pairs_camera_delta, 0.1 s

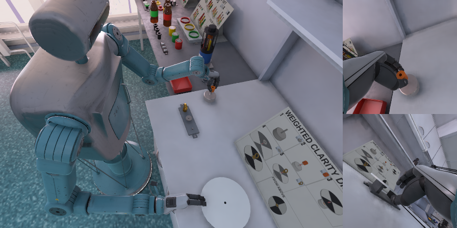R 106 347 704, 82 32 47, 57 -46 -69, 34, tips 15 22 124, 21 71 125, 4 71 125. L 231 -144 999, 15 68 71, -70 58 -41, 22, tips 15 -29 124, 21 -66 125, 4 -66 125. Base. Camera 825, 5 -56 -83

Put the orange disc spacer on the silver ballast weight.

R: position x=+25 y=+5 z=+7 rotation rx=+0.0 ry=-0.1 rz=+0.1 thumb thumb_x=-1 thumb_y=+0 thumb_z=+0 index index_x=+0 index_y=+0 index_z=+1 middle middle_x=+0 middle_y=+0 middle_z=+0 | L: position x=-1 y=+12 z=+18 grip=-15 thumb thumb_x=+1 thumb_y=-7 thumb_z=-2 index index_x=-1 index_y=+4 index_z=-1 middle middle_x=+0 middle_y=+4 middle_z=-1 | base forward=+0 left=+0 turn_left=+0.0
